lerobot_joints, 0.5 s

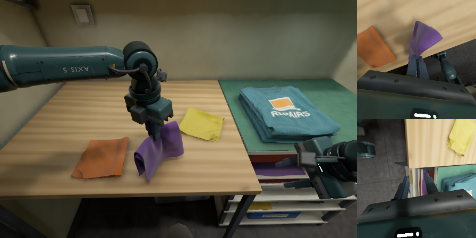R joints 68 89 -77 140 -107 58 -52, 359 -267 915, 39 25 -89, 87 21 44, 38. L joints 101 27 -98 98 -81 83 36, 455 67 957, 1 -5 -100, -56 -83 3, 4. Torso joints 361. Base. Head 0 40. Camera 114 0 1298, 77 0 -64, 0 -100 0
{"right_j1.pos": 68.2, "right_j2.pos": 89.0, "right_j3.pos": -77.2, "right_j4.pos": 139.6, "right_j5.pos": -106.7, "right_j6.pos": 58.3, "right_j7.pos": -51.7, "right_grip.pos": 35, "left_j1.pos": 100.7, "left_j2.pos": 26.9, "left_j3.pos": -98.2, "left_j4.pos": 97.9, "left_j5.pos": -80.8, "left_j6.pos": 82.6, "left_j7.pos": 36.0, "left_grip.pos": 4, "t1.pos": 360.6, "forward.pos": 0.0, "left.pos": 0.0, "turn_left.pos": 0.0, "pan.pos": 0.0, "tilt.pos": 40.0}

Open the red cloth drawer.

{"right_j1.pos": 68.2, "right_j2.pos": 89.0, "right_j3.pos": -77.2, "right_j4.pos": 139.6, "right_j5.pos": -106.7, "right_j6.pos": 58.3, "right_j7.pos": -51.7, "right_grip.pos": 35, "left_j1.pos": 101.4, "left_j2.pos": 28.5, "left_j3.pos": -94.6, "left_j4.pos": 99.3, "left_j5.pos": -79.3, "left_j6.pos": 84.0, "left_j7.pos": 16.9, "left_grip.pos": 2, "t1.pos": 360.6, "forward.pos": 0.0, "left.pos": 0.0, "turn_left.pos": 0.0, "pan.pos": 0.0, "tilt.pos": 39.9}
